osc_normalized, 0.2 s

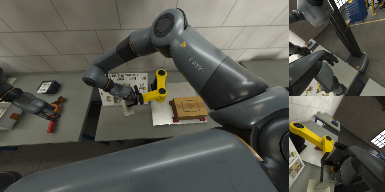R 429 12 329, 1 -12 -99, -39 -91 11, 25, tips 16 26 123, 25 68 124, 6 67 124, -13 40 60. L 397 422 353, -2 -1 -100, 51 86 -2, 77, tips 17 0 124, 28 -93 125, 6 -93 125, -13 -41 66. Base. Head -13 58. Camera 118 -16 823, 52 -12 -85, -22 -98 0

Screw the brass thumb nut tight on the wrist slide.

[-0.001, -0.003, -0.006, -0.001, -0.008, -0.113, 0.48, 0.000, -0.014, 0.002, 0.000, 0.013, 0.002, 0.000, 0.012, 0.002, 0.000, 0.000, 0.000, 0.000, 0.000, 0.000, 0.000, 0.000, 0.000, -0.60, 0.000, 0.000, 0.000, 0.000, 0.000, 0.000, 0.000, 0.000, 0.000, 0.000, 0.000, 0.000, 0.000, 0.000, 0.000, 0.000, 0.000]
